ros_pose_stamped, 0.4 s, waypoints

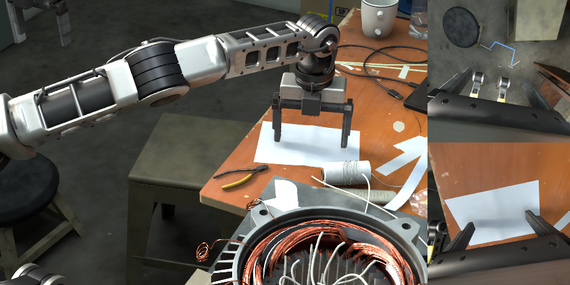R 470 -601 761, 0 0 -100, 31 -95 0, 110. L 451 -2 843, 0 0 -100, 0 -100 0, 110. Camera -515 -988 1540, 69 41 -60, 49 -87 -4
right_pose: {position: {x: 0.4702, y: -0.6010, z: 0.7609}, orientation: {x: -0.988, y: -0.156, z: -0.002, w: 0.001}}
right_gripper: {position: 0.1100}
left_pose: {position: {x: 0.4510, y: -0.0022, z: 0.8429}, orientation: {x: -1.000, y: 0.000, z: 0.000, w: 0.000}}
left_gripper: {position: 0.1100}

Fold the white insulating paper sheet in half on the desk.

right_pose: {position: {x: 0.4705, y: -0.6006, z: 0.7702}, orientation: {x: -0.988, y: -0.156, z: -0.003, w: 0.000}}
left_pose: {position: {x: 0.4510, y: -0.0023, z: 0.8426}, orientation: {x: -1.000, y: 0.000, z: 0.000, w: 0.000}}
